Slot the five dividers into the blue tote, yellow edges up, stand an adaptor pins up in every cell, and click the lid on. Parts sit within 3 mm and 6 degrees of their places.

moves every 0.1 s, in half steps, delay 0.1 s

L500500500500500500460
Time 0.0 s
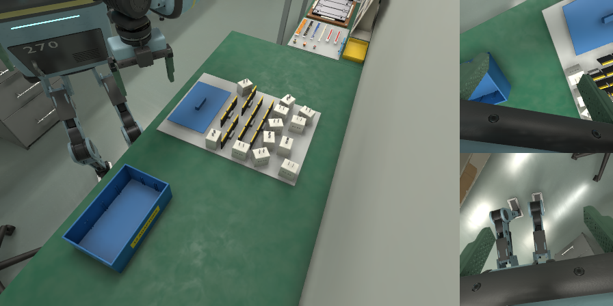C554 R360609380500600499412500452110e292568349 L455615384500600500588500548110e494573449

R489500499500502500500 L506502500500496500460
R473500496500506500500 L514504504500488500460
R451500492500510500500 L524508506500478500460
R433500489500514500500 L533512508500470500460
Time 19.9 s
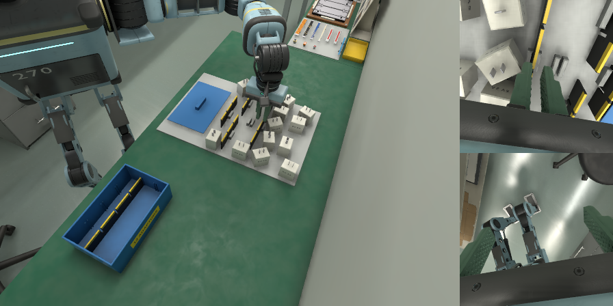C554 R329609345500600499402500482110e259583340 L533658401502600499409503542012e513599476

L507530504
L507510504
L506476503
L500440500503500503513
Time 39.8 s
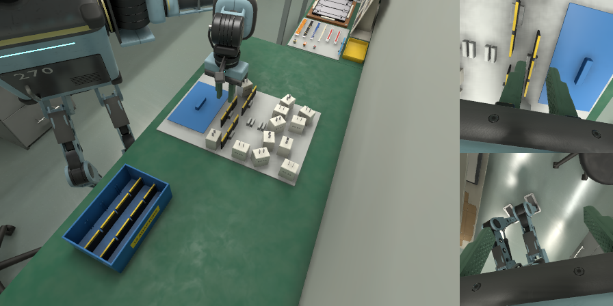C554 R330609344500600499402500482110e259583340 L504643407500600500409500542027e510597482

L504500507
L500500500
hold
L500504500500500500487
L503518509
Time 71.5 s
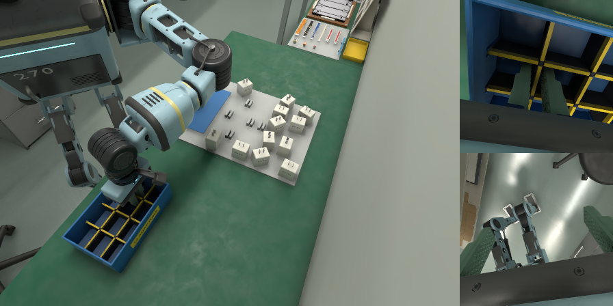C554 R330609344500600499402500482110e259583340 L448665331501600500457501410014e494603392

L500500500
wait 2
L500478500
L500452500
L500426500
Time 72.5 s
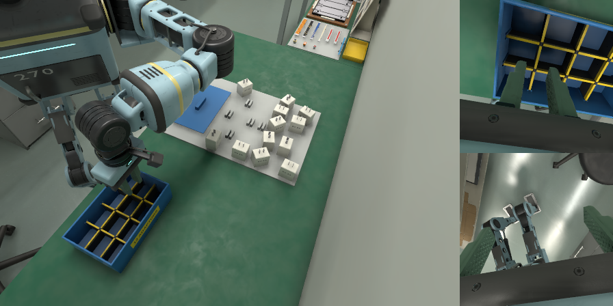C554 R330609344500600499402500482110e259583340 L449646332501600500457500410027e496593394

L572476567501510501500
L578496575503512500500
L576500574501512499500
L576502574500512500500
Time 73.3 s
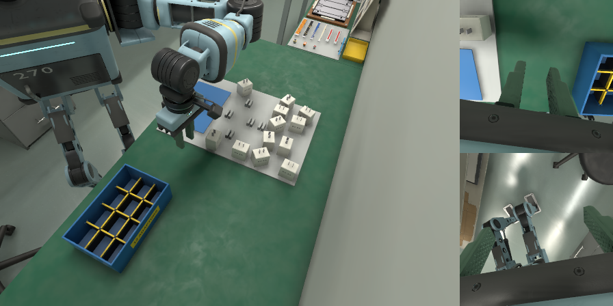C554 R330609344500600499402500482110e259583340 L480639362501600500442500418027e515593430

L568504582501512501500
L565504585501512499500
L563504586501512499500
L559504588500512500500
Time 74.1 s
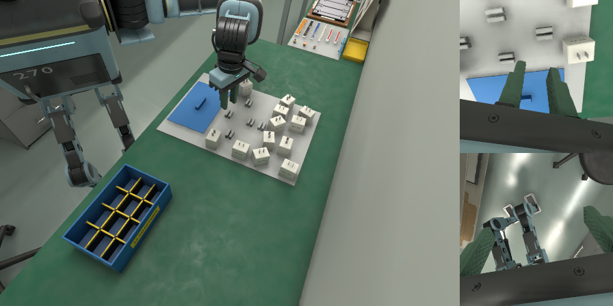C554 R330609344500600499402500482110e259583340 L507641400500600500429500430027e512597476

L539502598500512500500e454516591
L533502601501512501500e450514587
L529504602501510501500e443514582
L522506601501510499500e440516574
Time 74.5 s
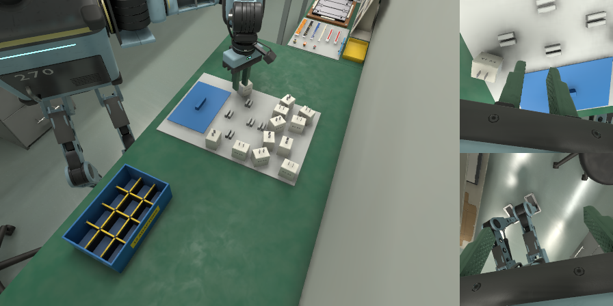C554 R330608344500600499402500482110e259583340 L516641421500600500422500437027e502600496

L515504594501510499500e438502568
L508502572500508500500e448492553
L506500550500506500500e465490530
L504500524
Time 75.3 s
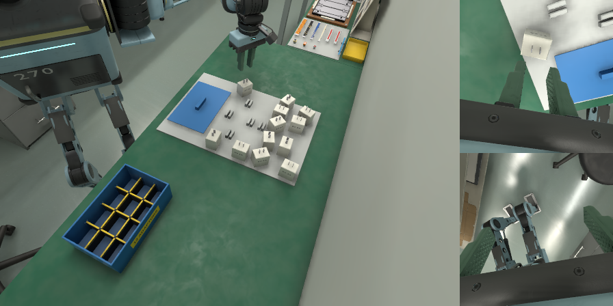C554 R330609344500600499402500482110e259583340 L520642444500600500417500444027e487600513

L506536494
L506548492
L504552493
L503546497e501504499
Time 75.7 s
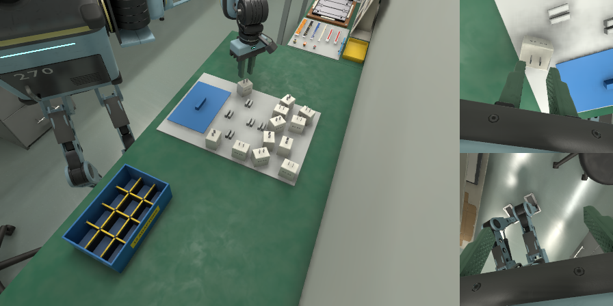C554 R330609344500600499402500482110e259583340 L521650443500600500417500444027e488600513

L501532499e500508500
L500516500
hold
L500500500
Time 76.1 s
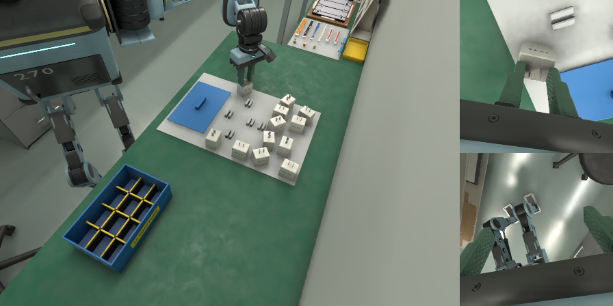C554 R330609344500600499402500482110e259583340 L521656443500600500417500444027e488601512

L500500500500500500473
hold
hold
hold
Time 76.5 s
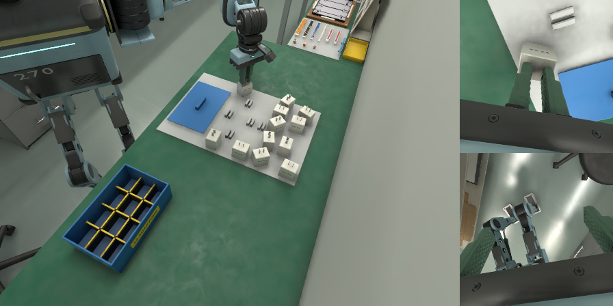C554 R330609344500600499402500482110e259583340 L521656443500600500417500444014e488601512

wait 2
L500478500
L500454500
L500428500
L499410496
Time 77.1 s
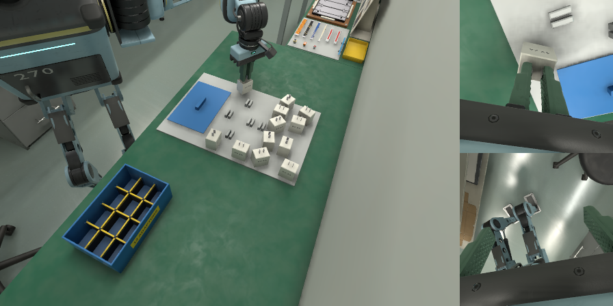C554 R330609344500600499402500482110e259583340 L521651443500600500417500444013e488600512

L495414472501498501500e529468472
L491430442501494501500e548466452
L489456416501492501500
L485480401500492500500
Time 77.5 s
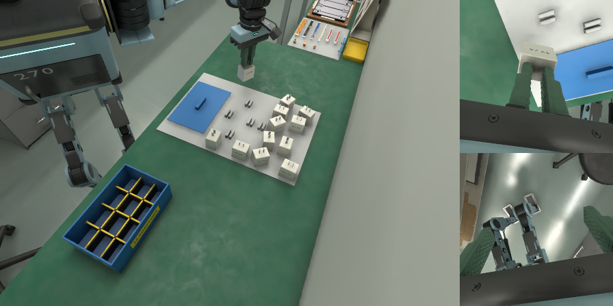C554 R330609344500600499402500482110e259583340 L520634437500600501419500442013e494595507

L482496395500492500500
L480500395499492499500
L472502399499492499500
L463504400500490500500
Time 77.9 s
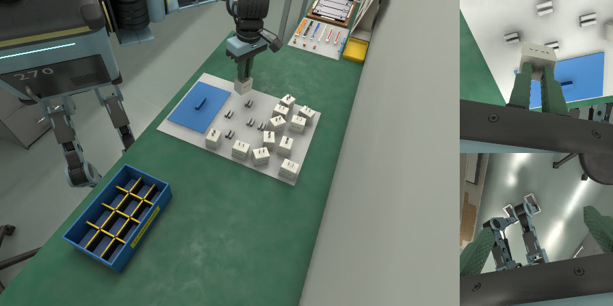C554 R330609344500600499402500482110e259583340 L516631414500600501422501437013e507595488

L454504403500490500500
L448504406500490500500e529506403
L444504410499492501500e520500403
L441502412497492500500
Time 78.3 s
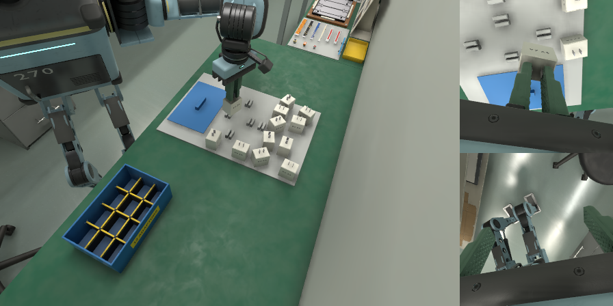C554 R330609344500600499402500482110e259583340 L507632393500600501427501431013e515598466

L435502415499490499500
L433502415500490500500
L431504419500490500500
L430504421499490501500
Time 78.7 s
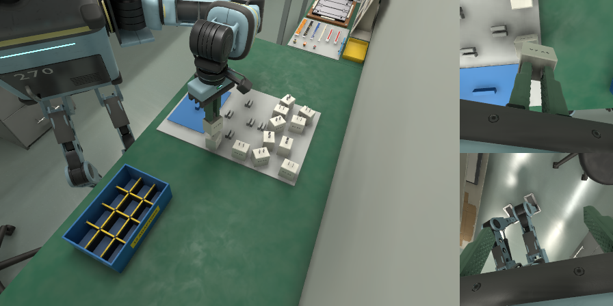C554 R330609344500600499402500482110e259583340 L493633374500600501432501426013e517598444

L428504422499492501500e481496405
L427504423500492500500e475484408
L424502423499490499500e468476409
L424502426499490499500e462482411
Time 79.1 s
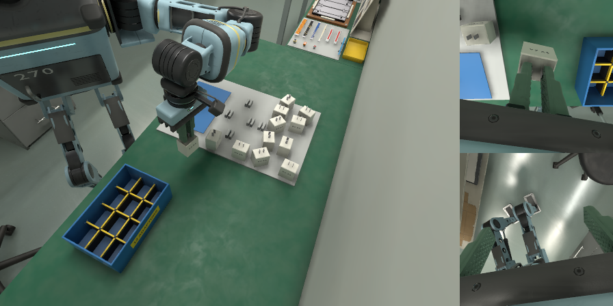C554 R330609344500600499402499482110e259583340 L477634357500600501438501422013e513597423

L421502426499490501500e455492410
L422504428499492501500e450498413
L422502425499492501500e444492418
L424502426500490500500e437494419
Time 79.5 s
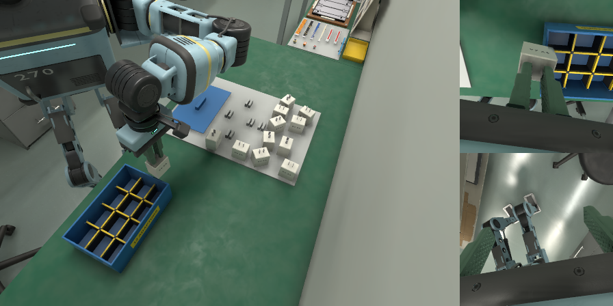C554 R330609344500600499402500482110e259583339 L460635341500600501443501418013e503595403

L422504428500490500500e431498422
L422506428500492500500e427498429
L422502428497492500500
L422504428497490500500
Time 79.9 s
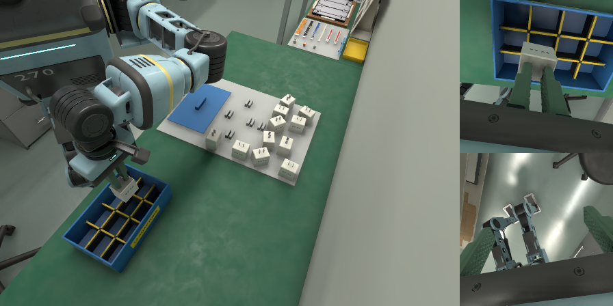C554 R330609344500600499402500482110e259583339 L443635325500600501449501414013e488594386

L425506430500490500500
L432504435500492500500
L446504449499494501500
L464502465497496500500
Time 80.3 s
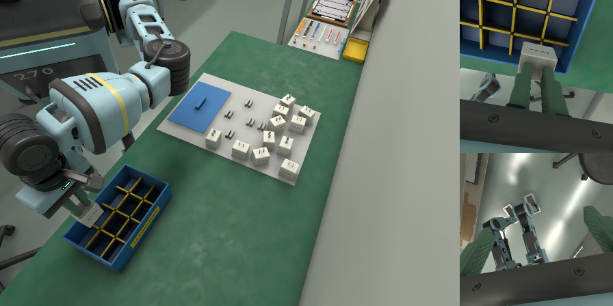C554 R330609344500600499402499482110e259583340 L427636310500600501455501410013e468592373

L483500483
hold
hold
hold
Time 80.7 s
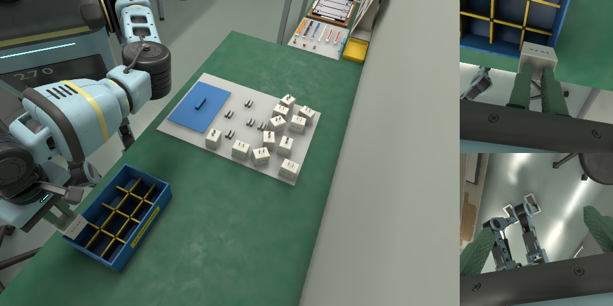C554 R330609344500600499402500482110e259583340 L422636305501600500457500410013e461592371

hold
L503516500
L506534500499500501500
L506546500
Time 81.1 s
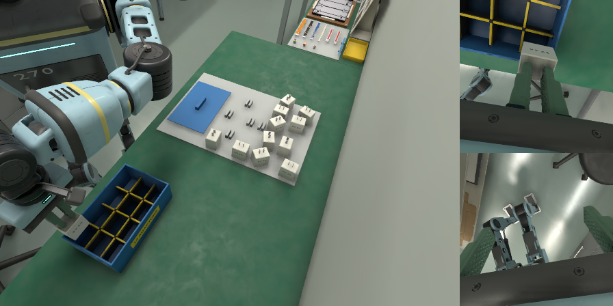C554 R330609344500600499402500482110e259583340 L423639305500600500457500410013e462593371

L503552500
L499550499
L499546499
L500542500
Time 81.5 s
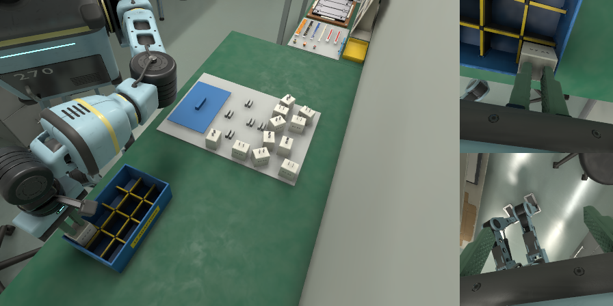C554 R330609344500600499402500482110e259583340 L423649305500600500457500410013e463598371

L501540501
L500530500
L500520500
L500508500499500499500
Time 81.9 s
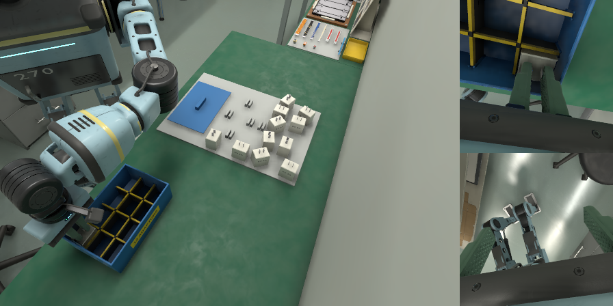C554 R330609344500600499402500482110e259583340 L423657305500600500457500410013e463603371

hold
hold
L501504499500500500510
L501504499500500500507
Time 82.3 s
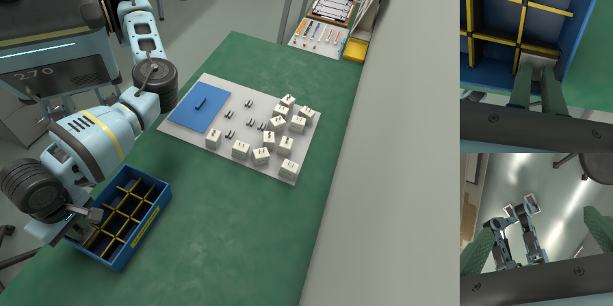C554 R330609344500600499402500482110e259583340 L423657305500600499457499410013e463603371

L500502500
hold
hold
hold
L500480500
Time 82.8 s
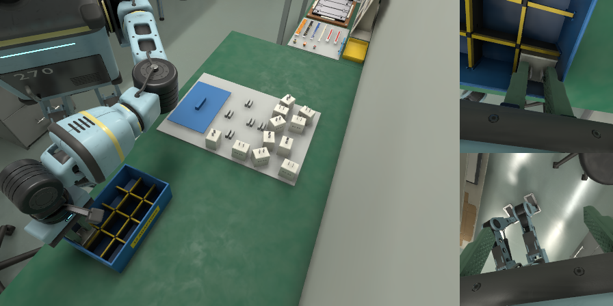C554 R330609344500600499402500482110e259583340 L423658305500600499457499410020e463603371

L501456501
L504432504
L512420513500500500507
L535434536
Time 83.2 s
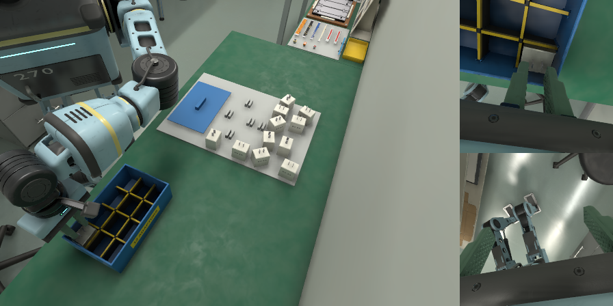C554 R330609344500600499402500482110e259583340 L423649305500600499457499410020e464599371

L555456558
L568480571501498501500
L570494576
L570502577503498500500
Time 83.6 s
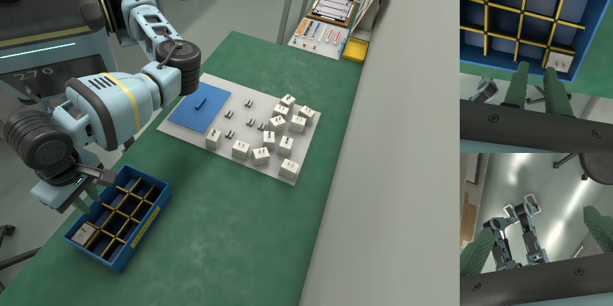C554 R330609344500600499402500482110e259583340 L434638316500600499457499409026e478595379

L570506577
L570506577503498500500
L570506576
L570506576501498499500e563500583
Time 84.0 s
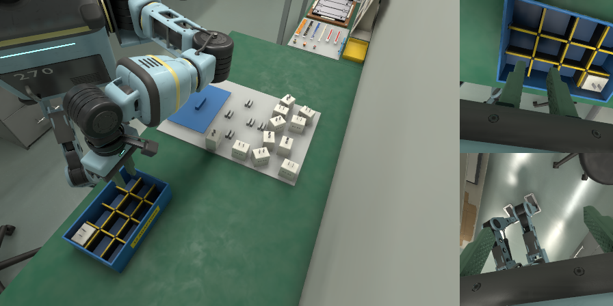C554 R330609344500600499402500482110e259583340 L449639333500600499459499409027e496597393

L570506576501498499500
L569504575501498501500
L571506574501498501500
L572506575501498499500
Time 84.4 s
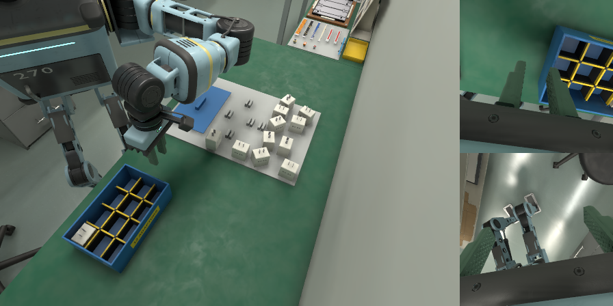C554 R330609344500600499402500482110e259583340 L464640349500600499460499408027e508597412

L570506576501498499500
L569504575
L568504574503498500500
L566504572
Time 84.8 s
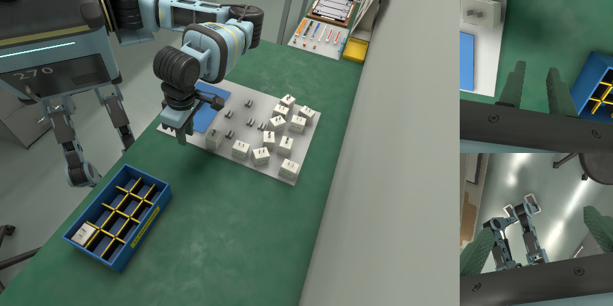C554 R330609344500600499402500482110e259583340 L480641366500600499461500408027e515599433

L562504565500498500500
L548502551500498500500
L532502533
L515502516
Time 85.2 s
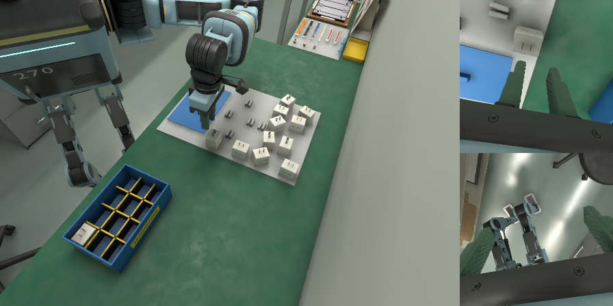C554 R330609344500600499402500482110e259583340 L493642380500600500463500407027e517599452

hold
hold
hold
L507488499500500500540
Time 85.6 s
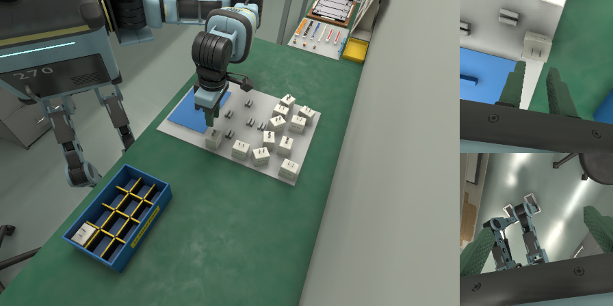C554 R330609344500600499402500482110e259583340 L495642382500600500463500407027e517599454

L514476495500500500540
L517472492500500500540
L517472492500500500540
L519472493500500500540
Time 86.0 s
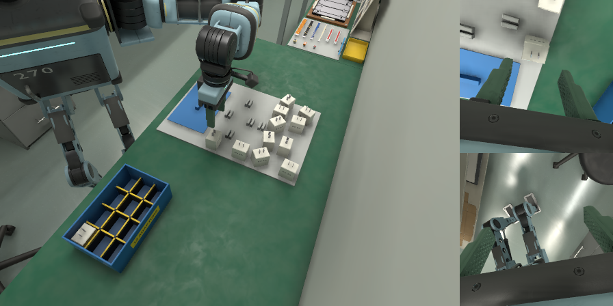C554 R330609344500600499402500482110e259583340 L498637380500600500463500407064e517598454

L519470493500500500528
L517470492e500486489
L516472493e500486492
L517474495
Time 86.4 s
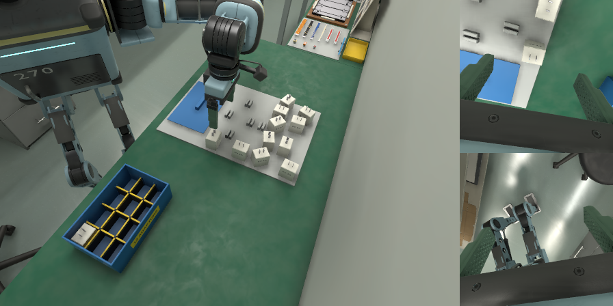C554 R330609344500600499402500482110e259583340 L501631379500600500463500407100e517596452

L514476495
L509486497
hold
hold
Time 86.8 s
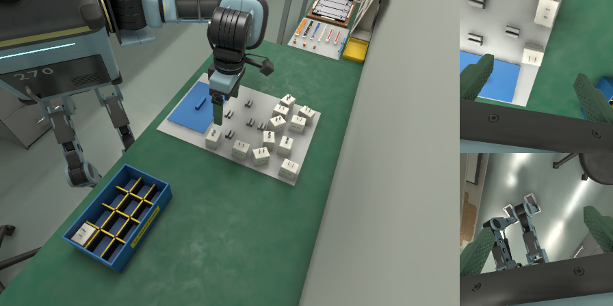C554 R330609344500600499402500482110e259583340 L504627378500600500463500407100e517595450

L490516504500500500460
L477536508500500500460
L467552512500500500460
L461560515500500500460
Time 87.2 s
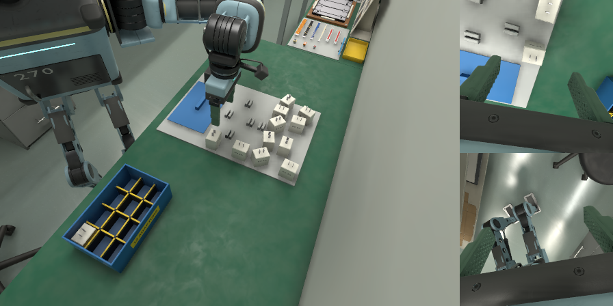C554 R330609344500600499402500482110e259583340 L501632379500600500463500407077e517596452

L466554513500500500460
L474538511500500500472
L487518507
hold
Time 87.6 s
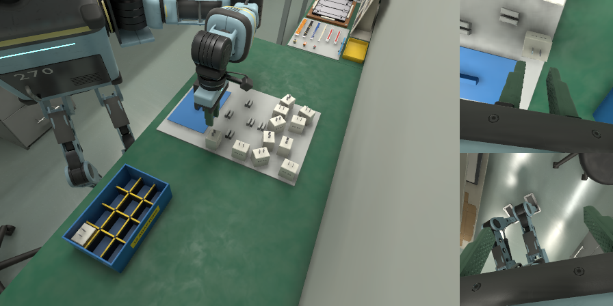C554 R330609344500600499402500482110e259583340 L494642382500600501463501407027e517599454

L500500500
hold
L501498499500500500540
L507488496500500500540
L514478495500500500540
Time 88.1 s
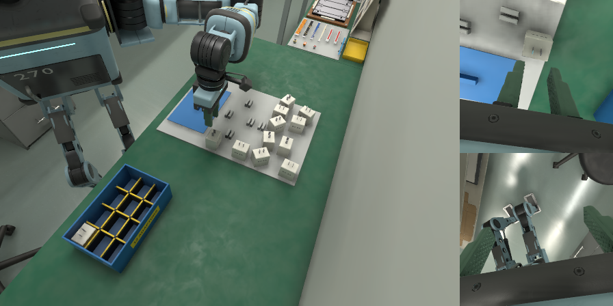C554 R330609344500600499402500482110e259583340 L494642382500600500463500407037e517599455

L517474495500500500540
L517472495500500500534
L517472492
L517470492
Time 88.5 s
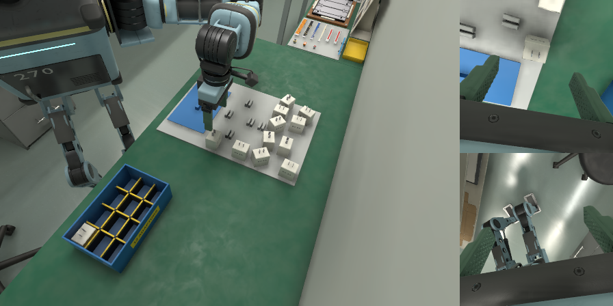C554 R330609344500600499402500482110e259583340 L497637381500600500463500407095e517598454

L517470492
L519472493
L517474495e500484492
L514478495
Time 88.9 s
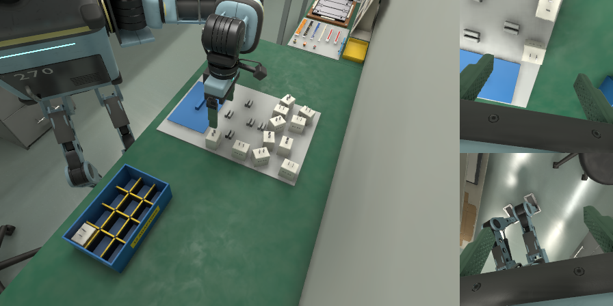C554 R330609344500600499402500482110e259583340 L501630379500600500463500407100e517596451

L509486497
hold
hold
hold
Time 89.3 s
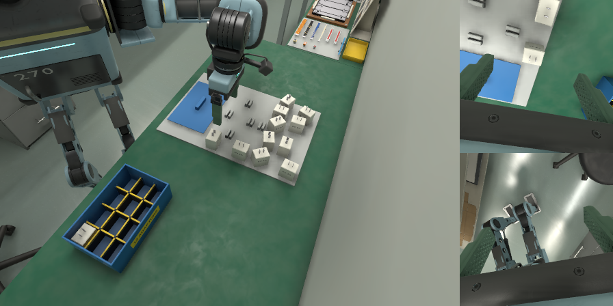C554 R330609344500600499402500482110e259583340 L503627378500600500463500407100e517594451

L489518503500500500460
L477536508500500500460
L469552513500500500460
L464558515500500500460
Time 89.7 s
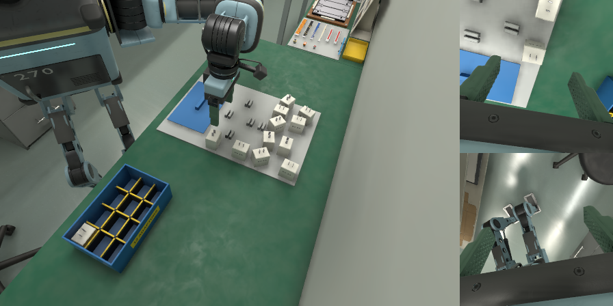C554 R330609344500600499402500482110e259583340 L500632379500600500463500407077e517595452

L469552513500500500460
L477536508500500500471
L487518504
L496506501
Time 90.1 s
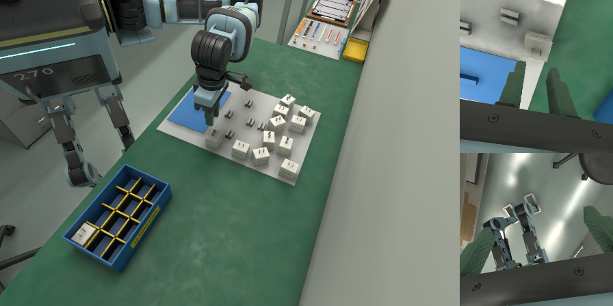C554 R330609344500600499402500482110e259583340 L494642382501600500463501407027e517598454

hold
hold
L509488497500500500540
L514478495500500500540
L516472493500500500540
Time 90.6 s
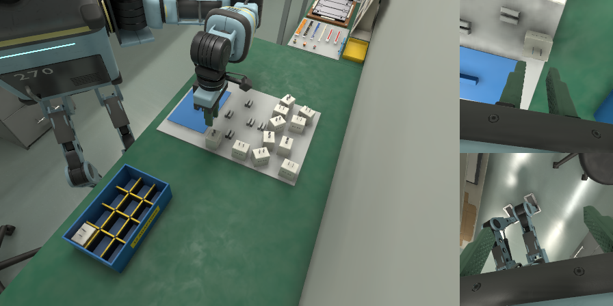C554 R330609344500600499402500482110e259583340 L495641382500600500463501407031e517598454

L517470492500500500540
L519470493500500500540
L519472493500500500526
L519472493
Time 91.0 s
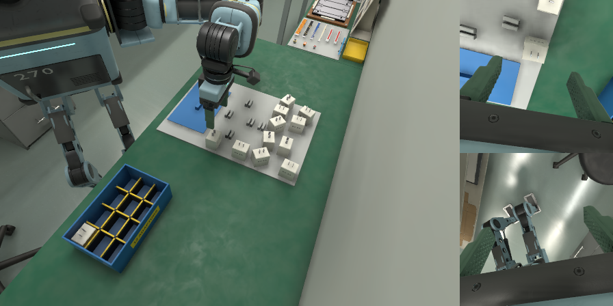C554 R330609344500600499402500482110e259583340 L498635380500600500463501407088e517597453

L517472492
L516472493
L514478495
L509486497
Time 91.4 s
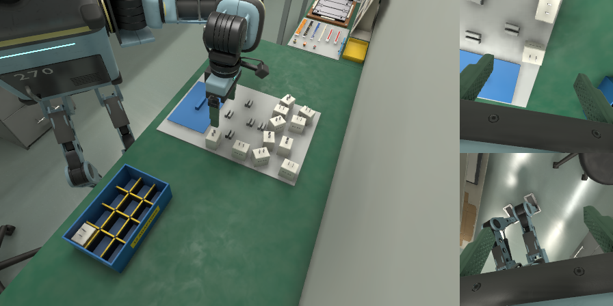C554 R330609344500600499402500482110e259583340 L502629379500600500463501407100e517596451

hold
hold
hold
L490518504500500500460
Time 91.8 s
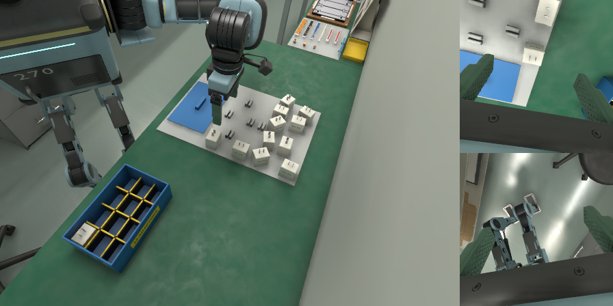C554 R330609344500600499402500482110e259583340 L503627378500600501463501407100e517595450

L480536508500500500460
L470552512500500500460
L464558515500500500460
L467552512500500500461e500506514
